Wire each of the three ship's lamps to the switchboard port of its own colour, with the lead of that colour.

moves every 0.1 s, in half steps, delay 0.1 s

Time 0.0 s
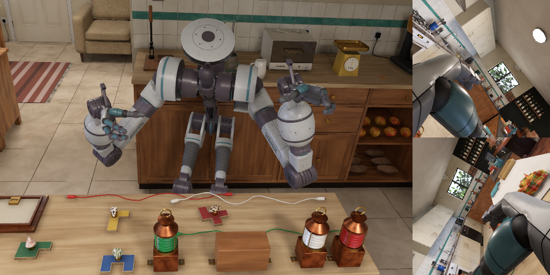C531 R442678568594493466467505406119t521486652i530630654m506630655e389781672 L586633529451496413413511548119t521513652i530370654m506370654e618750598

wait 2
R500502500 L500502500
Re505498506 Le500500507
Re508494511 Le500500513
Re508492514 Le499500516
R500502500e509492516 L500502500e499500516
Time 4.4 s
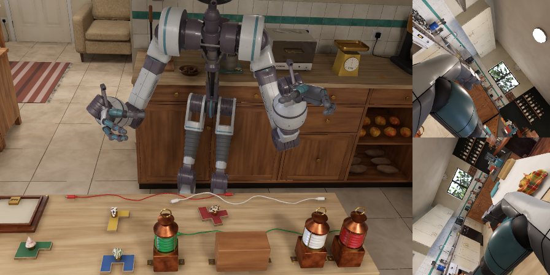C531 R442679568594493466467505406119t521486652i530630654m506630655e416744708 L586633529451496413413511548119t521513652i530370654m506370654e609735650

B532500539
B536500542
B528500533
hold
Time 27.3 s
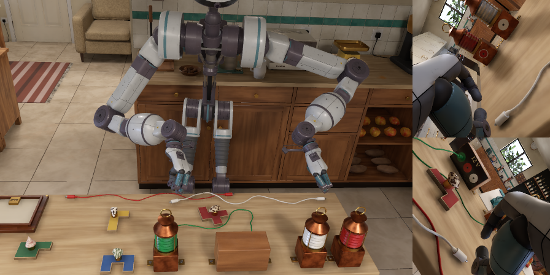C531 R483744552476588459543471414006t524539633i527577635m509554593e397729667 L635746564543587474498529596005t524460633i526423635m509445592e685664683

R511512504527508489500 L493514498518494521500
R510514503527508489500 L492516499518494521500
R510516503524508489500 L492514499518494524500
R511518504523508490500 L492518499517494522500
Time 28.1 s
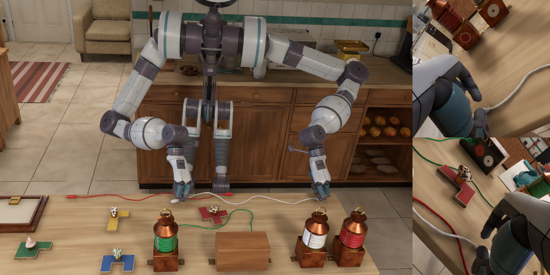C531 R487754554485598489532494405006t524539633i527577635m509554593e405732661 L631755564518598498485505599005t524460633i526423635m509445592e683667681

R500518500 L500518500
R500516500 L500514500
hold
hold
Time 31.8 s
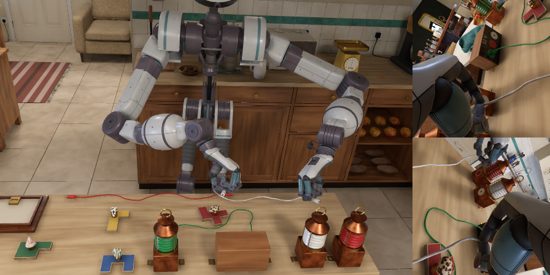C531 R530726529495590456592488464000t524548633i527569635m509555587e418713620 L610728524516589457581514557000t524453633i528432636m509445587e677672659

R495494421491470504500 L479494456494536492500
R494496422492472503500 L477494457492534493500
R494496432494476502500 L480496460494532495500
R495496444494480502500 L483496465495528494500
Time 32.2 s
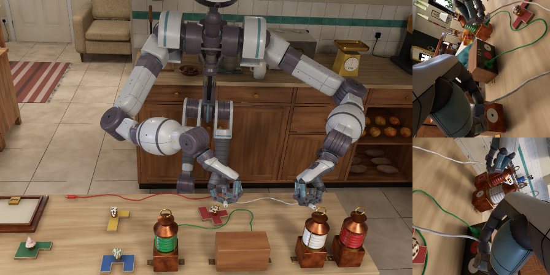C531 R530725512501587450598490485000t524548633i527569635m509555587e419703611 L605727514508586449594511533000t524453633i528432636m509445587e672676649

R497496460494484502500 L488496474496520495500
R498498471496488501500 L491498482498514497500
hold
R500498497 L499498498499502498500
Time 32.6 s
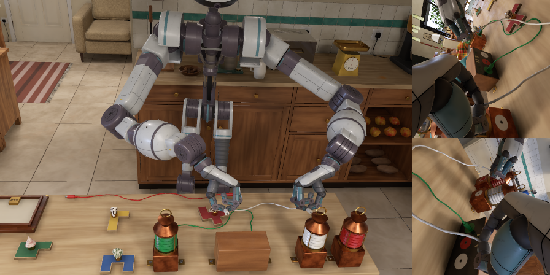C531 R530724502507585447600491498000t524548633i527569635m509555587e422699606 L602726508502584446598509517000t524453633i528432636m509445587e667680642

Rm500500499 Lm500500499
hold
Rm500500498 Lm500500498
R500504500 L500504500
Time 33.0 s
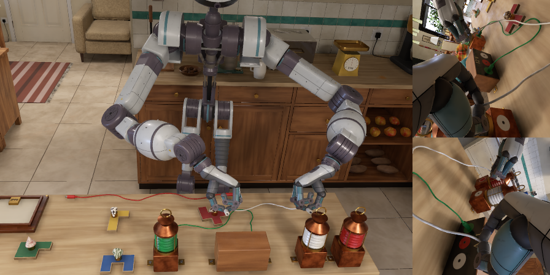C531 R530724502507585447600491499000t524548633i527569635m509555587e422698606 L602726507502584446598508516000t524453633i528432636m509445587e666680642

R499512498507500500500 L500512500506500501500
R499524498514498499500 L502524499514502502500
R499536498522498499500 L502536496522502503500e480506470
R499548498528498501500 L502548496529502505500e473508461
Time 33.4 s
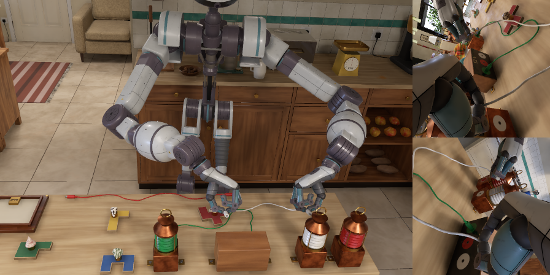C531 R530727502508587452600491499000t524548633i527569635m509555585e423698606 L602728508501586450598508516000t524453633i528432636m509445585e665681640

R500554497533498500500 L501554494534502505500
R500556497534496499500 L502560496536504505500
R499556498533496500500 L502556496534504505500
R499548498528498501500m500500501 L500550497528502504500m500500501
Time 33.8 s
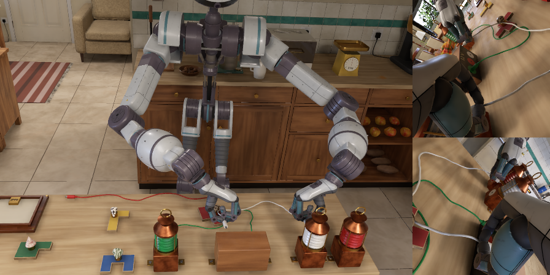C531 R530738502508596473600491499000t524548633i527569635m509555585e431697602 L602740508496596472598509516000t524453633i528432636m509445585e658684631

R501538494520500500500 L500538493520500503500
R502530489510500500500 L499530488510500500500
R501516492 L500516490504500499500
Lm500500499
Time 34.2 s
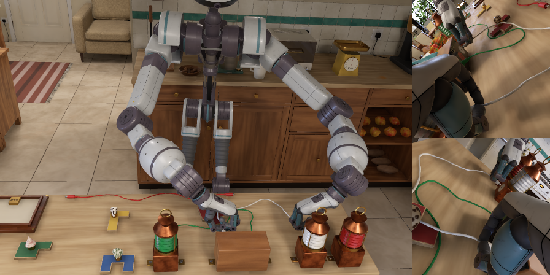C531 R530747502509599488600491499000t524548633i527569635m509555586e439696599 L602749507493599486598509516000t524453633i528432636m509445586e650687623

Rm500500499
hold
hold
R498500497 L502500499
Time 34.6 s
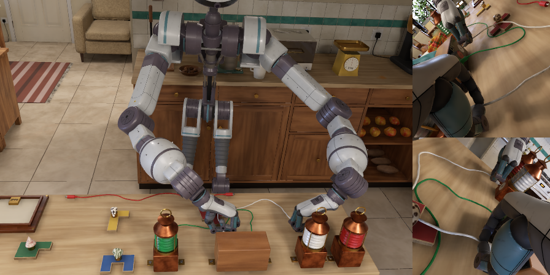C531 R530748501508599488600491499000t524548633i527569635m509555585e440696599 L602750506493599487598509516000t524453633i528432636m509445585e649687622

R496500495 L503498498
R496498495 L503498498
R498498497
R499500496 L500500497
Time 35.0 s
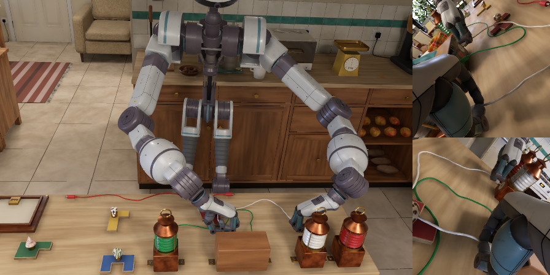C531 R529748501508599488600491499000t524548633i527569635m509555585e440696599 L602750506493599487598509516000t524453633i528432636m509445585e649687622

R500500493 L501500494
R500500493 L501500492
R500500493 L500500493
R500502493 L500500493
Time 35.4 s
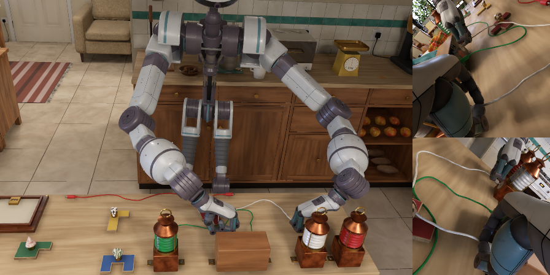C531 R529748499508599488600491499000t524548633i527569635m509555585e441695598 L603750505493599487598509516000t524453633i528432636m509445585e648687621

R501500492 L500500493
R501500492 L500500490
R501500492 L500500490
R502500489 L500500490
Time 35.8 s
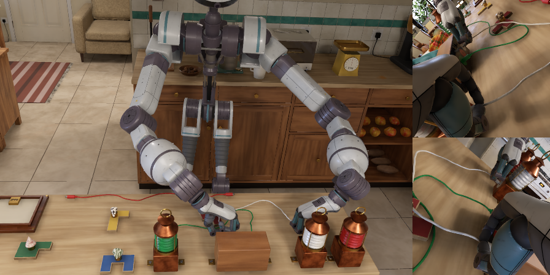C531 R529748498508599488600491499000t525548633i527569635m509555585e443695597 L603750504493599487598509516000t524453633i528432635m509445585e647687619

R500500487m500500501 L502500489
hold
Lm500500501
Rm500500501
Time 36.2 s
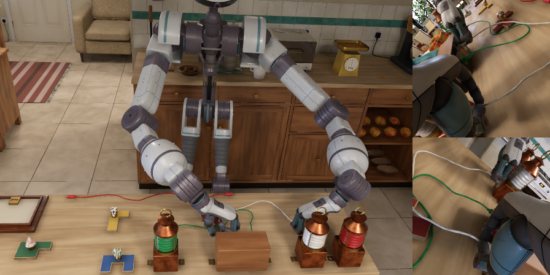C531 R529748497508599488600491499000t525548632i527569635m509555586e444694597 L603749503493599487598509516000t525453633i528432636m509445585e646687618

Lm500500502
R500500490m500500501 L500502493
R500502487500500500500 L500502490497500500500
R502504483497498500500 L498502487496502498500
R504504482 L497502482496502498500
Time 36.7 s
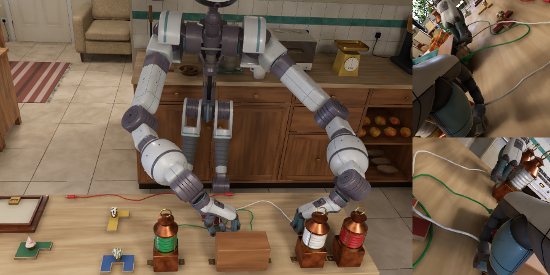C531 R529748497508599488600491499000t525548632i527569635m509554587e444694597 L603749502494599486598509516000t525453633i528432636m509446587e646687618

R503504480496500501500 L496502481496502501500
R501504482 L498502481
R498500481 L501500482
R500500480500500500500t499505499i501496499
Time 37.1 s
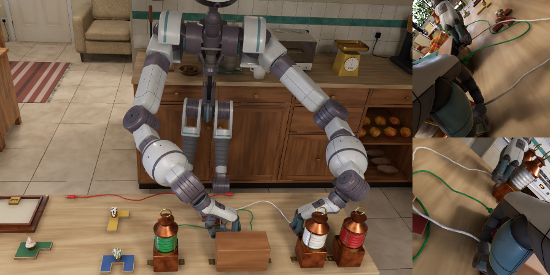C531 R530748496508599485600492501000t526547633i527569635m509554587e446694596 L602750501494599484599509514000t526453633i528432635m509445587e645687617

Lt498495498i500505498m500500499
Rt499506498i501495498m500500499
Lt498494497i500506497m500500498
R500502483t498507497i500495497m500500498 L502500483
R500502493e493494498 L501500492t499492497i501506496m500500498
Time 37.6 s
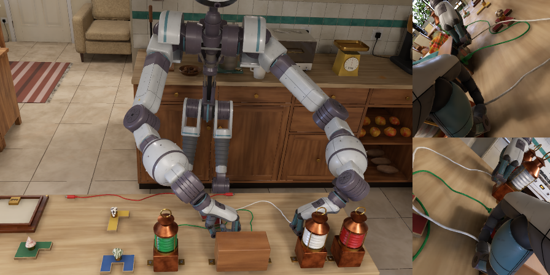C531 R530748496508599485600492501000t527547633i528568635m509555586e446694596 L602750501494598484599509514000t526453633i528433636m509445586e644687617

R498502501t499508496i501494496m500500498 L500500500
R498502501 L500500503t500491496i502508495
R500500503 L501500504500500500500e508494504
R500500503t499506498i500495498 Lt500490495i502509495m500500498
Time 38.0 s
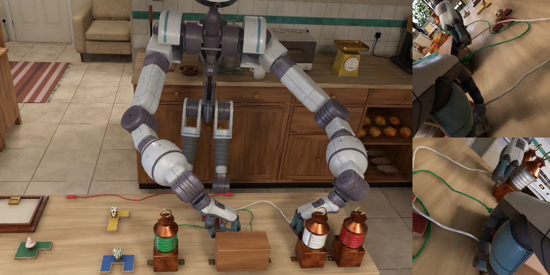C531 R530748496508599485600492501000t526548633i528568635m509555584e444694597 L602750501494598484599509514000t526453633i528432636m509445584e646687619

Ri500494497
Rt500507497m500500499 Lt500489495i501510495m500499498
Rt500505497i501495497m500501498 Lt501489494i501510494m500499498
Rt500504498i501496498m500500499
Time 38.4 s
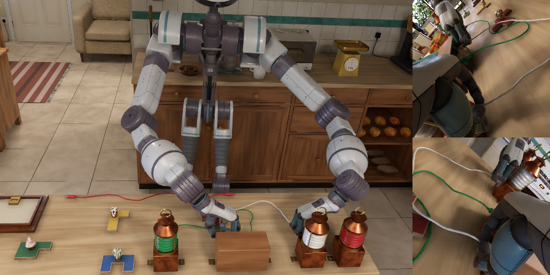C531 R530748496508599485600492500000t525548633i527569635m509555584e444694597 L602750502494598484599509514000t524452633i528433635m509445582e646687619

R502498499t500501499i500499499m500500502 L499498498t501493496i501506496m500501502
R500498497t500496500i500504500m499499507 L500498497t501502498i500497498m500501507
Rt499492500i499507500m499500508 Lt500507500i499491500m500499506
R500496500t499492500i499508500m500500507 L500496500t500508500i499491500m500500507
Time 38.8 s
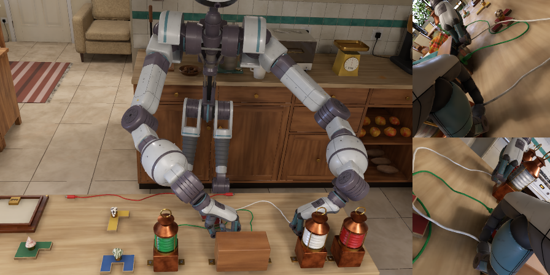C531 R530748496508599486600492501000t525546633i527571635m509554587e444694597 L602750502494598484599509514000t524453632i527431634m509446586e646687619

R498480507i499505500m500500503 L501484504t500507501i499493501m500501505
R494462515i500502500m500500502 L501470512t500503500i500498500m500501505
R481442527499504498500 L500450523500498500500
R465434537497508500500 L497444532500496500500
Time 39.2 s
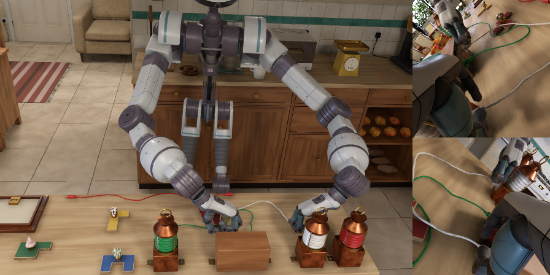C531 R529743498508599485600492500006t524539633i526577635m508554592e441693597 L602745503494598483599508514006t524461633i527423635m509446592e648686620

R433452541496516501500 L483450540497486500500t500500501
R410476540494524499500e384516553 L466464548494476499500
R397496540492528499500 L457482550492472499500e555486563
R396498538492528499500 L455492547490470500500
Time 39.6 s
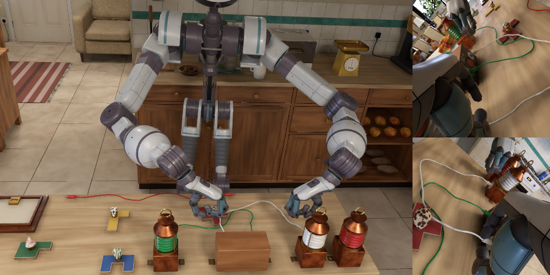C531 R514735506505598480599492486006t524539633i527577635m508554593e421695605 L598737512498598480596508527006t524461633i527423635m509446593e658683630

R398498537493530500500 L455498544491470502500
R399502539493530500500 L455500544493470500500
R398500537491528502500 L455500544493470500500
R398500537491528502500 L453500543491470502500
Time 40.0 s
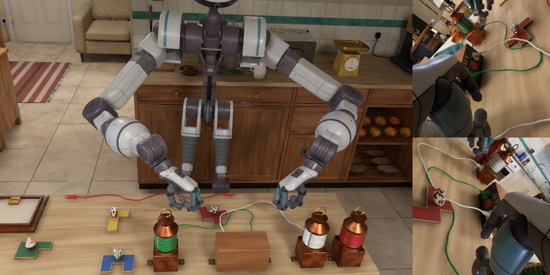C531 R491734514500596473593490465006t524539633i527577635m508554593e399699621 L588736521504597474588509547006t524461634i527423635m509446593e666680640

R398498537491530502500 L454500542491470502500
R398500537491530502500 L454500542492470499500
R399500536490528500500 L454498542492470499500
R399500536493528500500 L454500542492468499500
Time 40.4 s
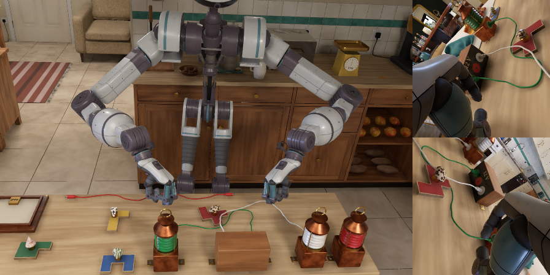C531 R469734522493594467584487446006t524539633i527577635m508554593e382699638 L578736530511595470575512565006t524461634i527423635m509446593e668682646

R398500537493530500500 L454500542492468499500
R398500537491530502500 L456500541492468499500
R399500536491528502500 L456500541493468498500
R399498536491528502500 L456500541493468498500
